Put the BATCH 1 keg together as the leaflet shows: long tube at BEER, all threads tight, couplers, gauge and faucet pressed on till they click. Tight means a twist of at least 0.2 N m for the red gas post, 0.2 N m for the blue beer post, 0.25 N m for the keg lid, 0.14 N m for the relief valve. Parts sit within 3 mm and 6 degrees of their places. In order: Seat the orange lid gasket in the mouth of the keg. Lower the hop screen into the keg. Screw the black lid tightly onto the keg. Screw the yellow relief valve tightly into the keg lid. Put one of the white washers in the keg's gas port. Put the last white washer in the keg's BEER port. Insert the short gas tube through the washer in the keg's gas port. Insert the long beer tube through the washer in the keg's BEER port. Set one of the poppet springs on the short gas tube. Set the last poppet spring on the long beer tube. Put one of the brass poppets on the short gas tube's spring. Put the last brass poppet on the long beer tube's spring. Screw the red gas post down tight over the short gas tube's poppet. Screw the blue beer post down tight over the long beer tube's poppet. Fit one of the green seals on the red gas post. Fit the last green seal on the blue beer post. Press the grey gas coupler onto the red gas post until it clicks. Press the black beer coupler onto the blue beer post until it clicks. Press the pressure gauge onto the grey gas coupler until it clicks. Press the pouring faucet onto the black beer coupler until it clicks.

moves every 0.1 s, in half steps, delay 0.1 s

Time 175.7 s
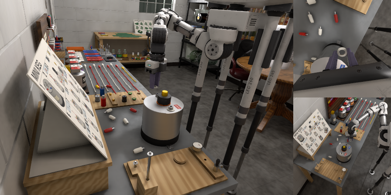C526 R517587453500600501560499580030e529517541

R516498439500526500500
R508508461499514498500
R503510485
R502504496
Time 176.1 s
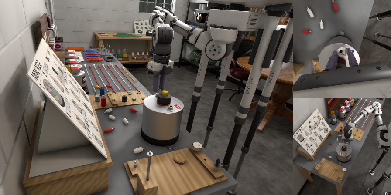C526 R520587439500600500574499568030e520515528

hold
hold
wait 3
R498504501
R498506501
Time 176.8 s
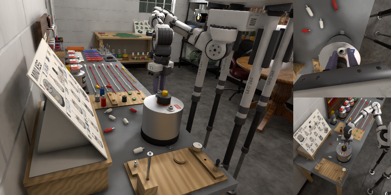C526 R520587439500600500574500568030e520515528

R496508498
R496506495
R499506496
R500506497
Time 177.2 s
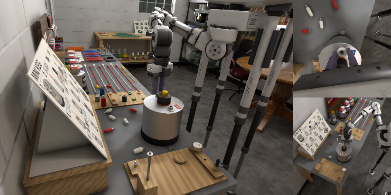C526 R520588439501600500574499568030e520516528

R500508500
R500508500
hold
hold
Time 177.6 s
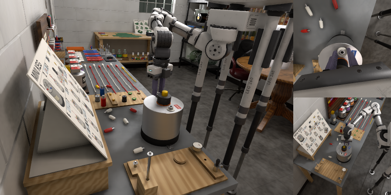C526 R520590438500600500574500568030e519516528

hold
R500506500
R500512500
R500516500
R500512500
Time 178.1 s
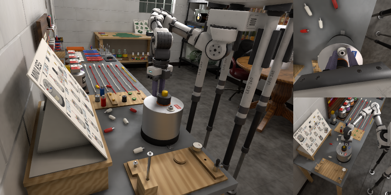C526 R520591438501600500574499568030e519517528

R500506500
R500502500
hold
hold
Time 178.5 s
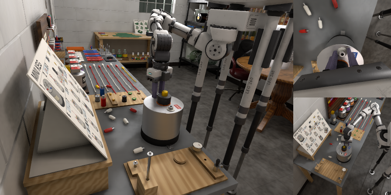C526 R520593438500600500574500568030e519518527

R500500500500502500511
hold
hold
hold
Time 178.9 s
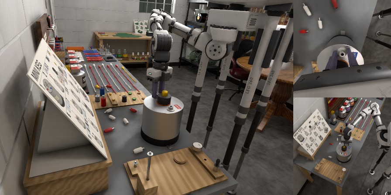C526 R520593438500600500574500567030e519518527

hold
hold
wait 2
R500484500e506486500
R500466500500498500500
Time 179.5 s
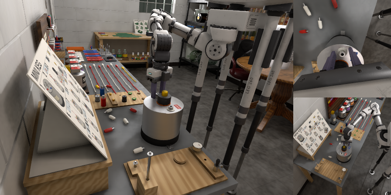C526 R520592438501600500574499567041e519517527

R498444494500494503500
R495432485500490500500e499494493
R491434471500478500500e483514478
R487448458500468500496e474516464
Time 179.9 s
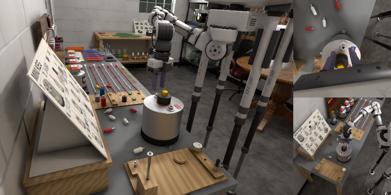C526 R519579435500600500568500573041e519515526

R486466444500462500500
R482480433500462500500
R479496423500462500500
R476510415498462501496
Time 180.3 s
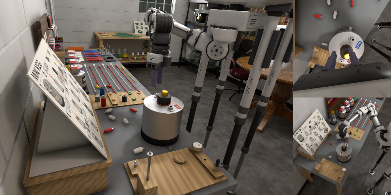C526 R515574422500600500547500588037e513517513

R477522409498462501500
R474532406498462501497e475520407
R473542404498462501500
R473550404498462501500
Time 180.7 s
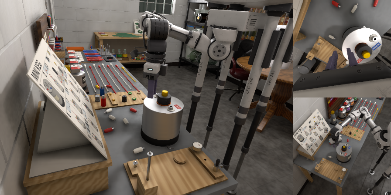C526 R511579406500600500524500597030e508521499

R474558406498462501500
R475564407498464501500
R477570412498464501500e499540413
R476574417498462501500
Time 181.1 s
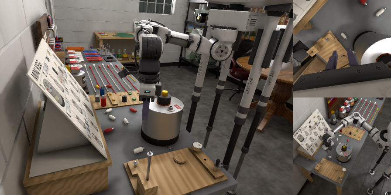C526 R506591387500600500498500600030e505529480

R478576426498462501500
R481578435498462501500
R484578448498466501500
R489576459498472501500e510540457
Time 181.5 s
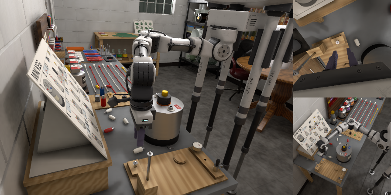C526 R502607373500600500471500596030e507539464

R492564475498484501500e508528469
R495546488
R497524497
R500508500
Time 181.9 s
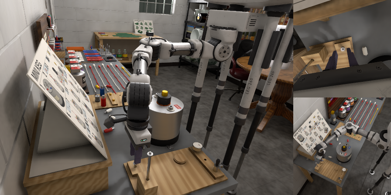C526 R501619368500600500462500592030e508545457

hold
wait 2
R500508503
R501518504500500500495
R501522504
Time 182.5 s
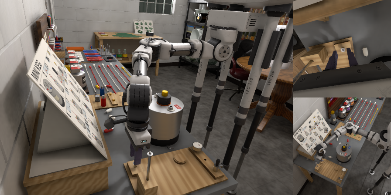C526 R501620368500600500462500593030e508546458

R500520503500500500495
R500518500
R500514500
R502508499
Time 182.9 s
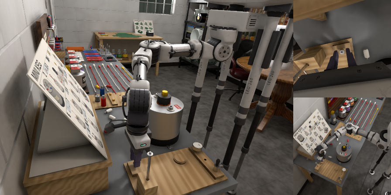C526 R501624369500600500462500593025e508549458

hold
R500500500500500500497
R500500500500500500495
hold
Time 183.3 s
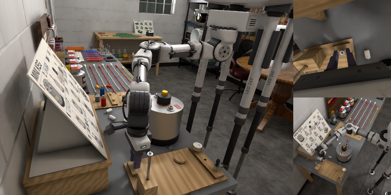C526 R501625369500600500462500593025e508549458

hold
R500500500500500500495
hold
R500500500500500500495
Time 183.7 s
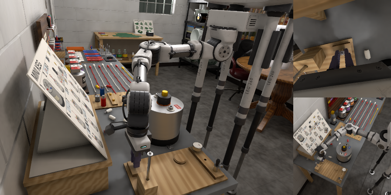C526 R501625369500600500462500593015e508550458

hold
R500500500500500500495
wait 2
R500482500
R501464502
R502446506500496500500
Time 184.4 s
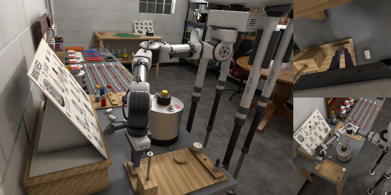C526 R501624369500600500462500593015e508549458

R506440510500488500500e495462512
R514432519500478500500
R523432530501468502500
R531434542501462502500
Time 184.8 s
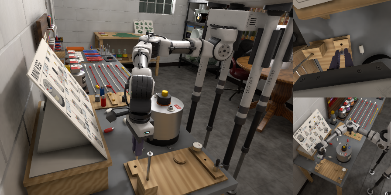C526 R503610372500600500452500588015e507540463

R536432551502460499500e492460549
R543432558502462499500e493460556
R547432563502462499500e496460559
R549436566502460499500e499462559
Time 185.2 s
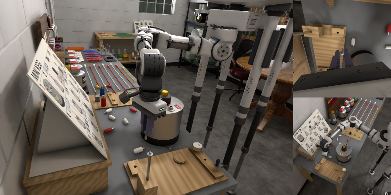C526 R509598380500600500432500574015e505534471

R550442567502460499500
R550448567502462499500
R549454566500462500500
R544462563501460502500e505480551
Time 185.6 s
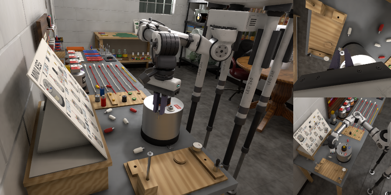C526 R520585394500600500415500552015e505528484

R541470557502460499500
R536480548502462499500
R530492540502464499500
R521504527502474499500
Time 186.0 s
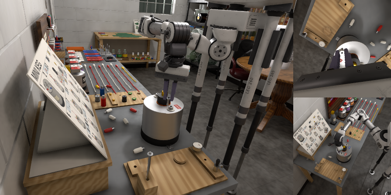C526 R528579405500600499404500527015e506526494

R514512517500484500500
R508512509
R503506503500498500500
hold
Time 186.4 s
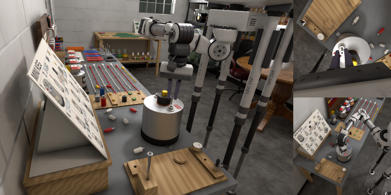C526 R531580410500600500401500513015e506528497

hold
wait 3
R500502500
R500506500
R501508502
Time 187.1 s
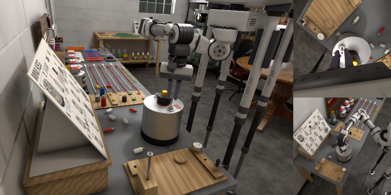C526 R531580410500600500401500513015e506528497

R502508506
R501508504
R501508502
R500508500
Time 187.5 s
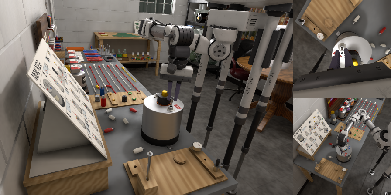C526 R532582410500600500401500513015e506529497

R500506500
R500504500
hold
hold
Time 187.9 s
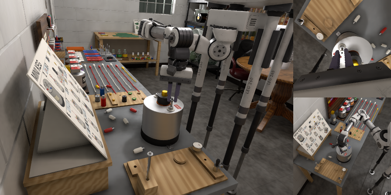C526 R532583410500600500401500514015e506529497

hold
R500514500e500500500
R500526500e498508501
R500530500e498510501
R500522500
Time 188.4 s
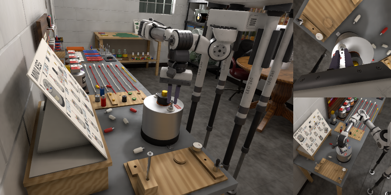C526 R532586410500600500401500513015e506530497

R500512500
R500504500
hold
hold
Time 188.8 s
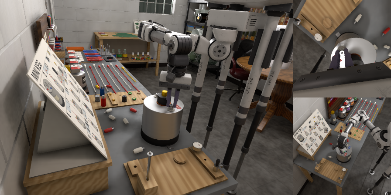C526 R532589410500600500401500513015e506531497

R500500500500500500510
hold
hold
hold
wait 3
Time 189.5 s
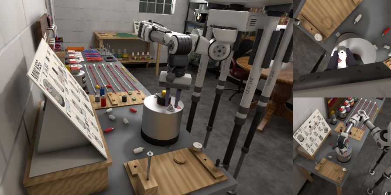C526 R532589410500600500401500514025e506531497

hold
R500486500
R499470496500502500500
R491464474500512500500
R483468446500524500505
R473478417500532500500e498480425
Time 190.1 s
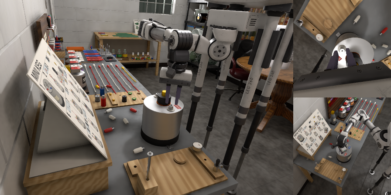C526 R531584407500600500402500519025e506528492

R467484401500534500500e502480408
R464490391500532500500e506488403
R463494390498528501500e510496401
R463500390498526501500e514502400
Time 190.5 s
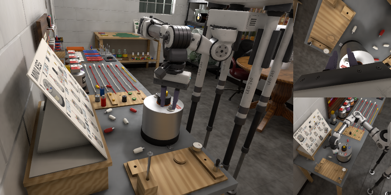C526 R524581387500600500409500541030e507526473

R463504390498526501500e520504401
R464508388498528501500e526510398
R464512388498530501500e533512397
R465518393498532501500e538516401
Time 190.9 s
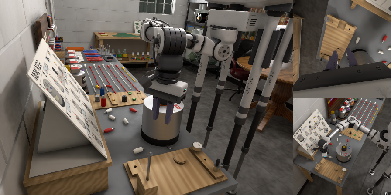C526 R518581367500600501417500555030e510527457

R466524403498534501500e542518408
R475528429498526501500
R483526456498516501500
R491518481
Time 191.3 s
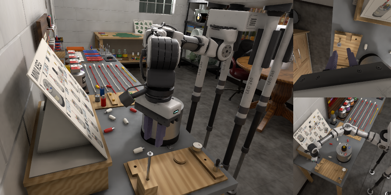C526 R511586347500600501431500572030e519531437

hold
hold
hold
hold
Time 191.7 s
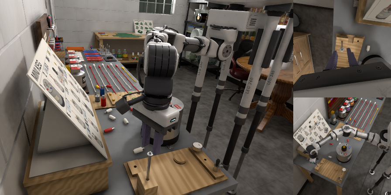C526 R511588346500600500432500574030e519532436

R499512498
R499524498500500500495
R499530498
R500522500499500498495
